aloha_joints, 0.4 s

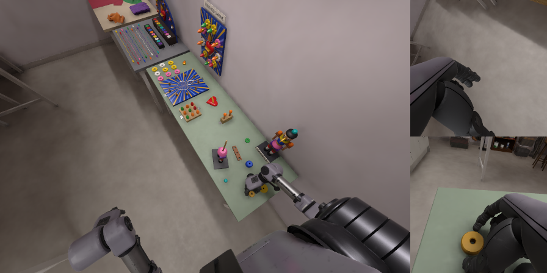R joints -31 26 96 67 -76 -73, 103 -295 13, -40 10 -91, 34 94 -5, 30, tips 15 15 124, 23 75 125, 5 44 74, -11 40 66, -27 38 60. L joints -15 3 140 -10 -108 -12, 276 328 274, -34 28 -90, -93 1 36, 96, tips 15 12 123, 26 -105 124, 5 -106 125, -16 -106 122, -40 -102 103. Torso joints 625. Base. Head -28 66. Camera 213 -28 935, 36 -19 -91, -47 -88 0
[-0.257, 0.052, 2.435, -0.178, -1.881, -0.210, 1.00, 0.015, 0.012, 0.123, 0.026, -0.105, 0.124, 0.005, -0.106, 0.125, -0.016, -0.106, 0.122, -0.040, -0.102, 0.103, -0.539, 0.447, 1.674, 1.162, -1.318, -1.281, 0.31, 0.015, 0.015, 0.124, 0.023, 0.075, 0.125, 0.005, 0.044, 0.074, -0.011, 0.040, 0.066, -0.027, 0.038, 0.060, 0.625, 0.000, 0.000, 0.000, -0.487, 1.150]

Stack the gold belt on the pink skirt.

[-0.257, 0.052, 2.435, -0.177, -1.881, -0.209, 1.00, 0.015, 0.012, 0.123, 0.026, -0.105, 0.124, 0.005, -0.106, 0.125, -0.016, -0.106, 0.122, -0.040, -0.102, 0.103, -0.545, 0.448, 1.676, 1.164, -1.314, -1.283, 0.20, 0.015, 0.022, 0.124, 0.023, 0.067, 0.126, 0.005, 0.043, 0.074, -0.011, 0.040, 0.066, -0.027, 0.038, 0.059, 0.625, 0.000, 0.000, 0.000, -0.487, 1.150]
